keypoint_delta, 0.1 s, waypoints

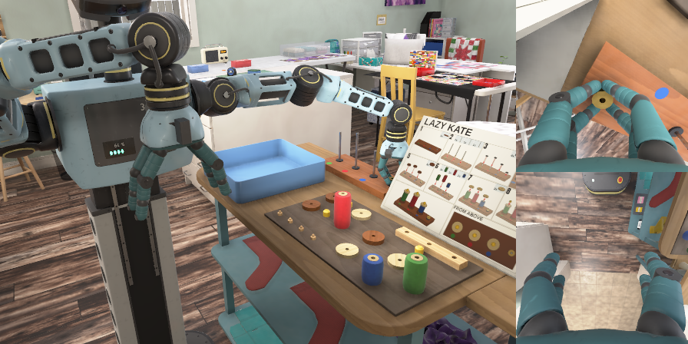R -128 254 557, 0 100 0, 85 0 53, 112, tips 19 -66 131, 19 66 131, -19 66 131, -19 -66 131. L 410 539 1229, -1 100 0, -85 -1 53, 0, tips 19 6 132, 19 -9 131, -19 -9 131, -19 13 131. Base. Camera 1408, -2 37 93, 100 5 0

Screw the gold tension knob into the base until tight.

R500500500500500500500500500 L500500499508501507493500493t500497499i500505500m500505500r500501500 B500500500
